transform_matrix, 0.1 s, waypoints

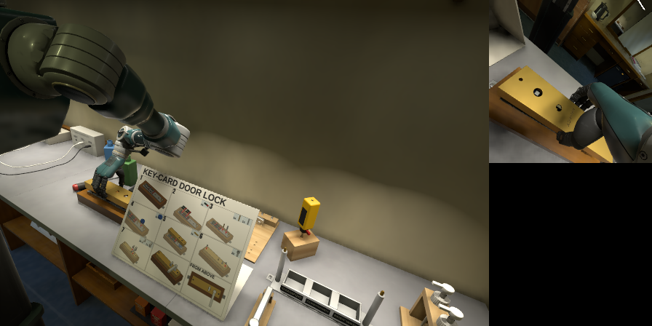R 399 99 85, 1 5 -100, -96 29 0, 54, tips 16 12 125, 21 81 125, 3 81 126, -13 81 122, -27 76 109. Base. Camera -308 -490 637, 90 10 -42, 17 -98 11
matrix: -0.292 -0.956 0.013 0.399 -0.955 0.292 0.051 0.099 -0.053 0.003 -0.999 0.085; gripper: 0.054; thumb: 0.016 0.012 0.125; index: 0.021 0.081 0.125; middle: 0.003 0.081 0.126; ring: -0.013 0.081 0.122; little: -0.027 0.076 0.109
base: 0.000 0.000 0.000

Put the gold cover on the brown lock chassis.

matrix: -0.296 -0.955 0.013 0.399 -0.954 0.296 0.039 0.099 -0.041 -0.001 -0.999 0.081; gripper: 0.040; thumb: 0.017 0.039 0.119; index: 0.021 0.064 0.123; middle: 0.003 0.073 0.125; ring: -0.013 0.078 0.121; little: -0.027 0.077 0.109
